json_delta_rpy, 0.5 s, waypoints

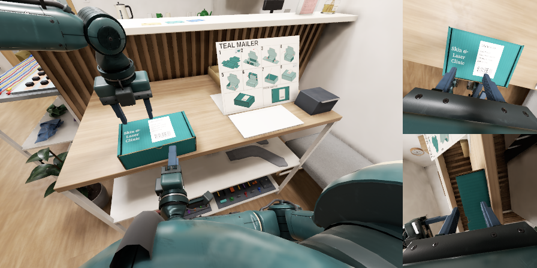R 400 -33 873, 98 -18 -1, -1 0 -100, 50. L 486 43 979, 15 0 -99, 2 -100 0, 60. Base. Head -18 44. Camera 108 -25 1238, 68 -22 -70, -31 -95 0

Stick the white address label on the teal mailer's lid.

{"right": {"position": {"x": -23.5, "y": -1.0, "z": 2.6}, "rotation": {"roll": 0.0, "pitch": -0.1, "yaw": -0.1}}, "left": {"position": {"x": 4.3, "y": 22.8, "z": 19.0}, "rotation": {"roll": 0.1, "pitch": 0.0, "yaw": 0.0}}, "base": {"forward": -0.1, "left": 0.0, "turn_left": 0.0}}
